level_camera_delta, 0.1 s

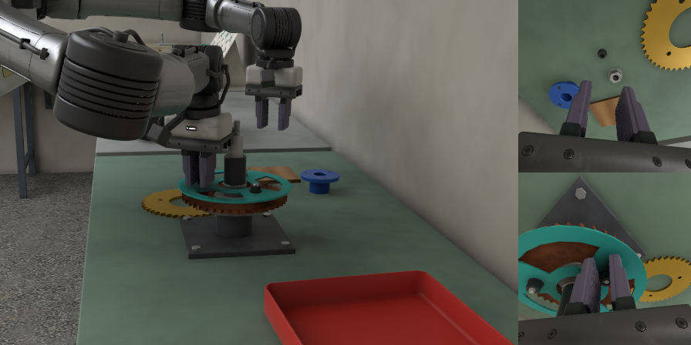R -86 306 1076, 2 100 7, -94 0 33, 14. L 33 257 1288, 0 100 0, -95 0 32, 30. Base. Camera 418, 1 27 96, 100 -3 0

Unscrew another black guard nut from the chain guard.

R500500500500500500515 L500500500 B500500500
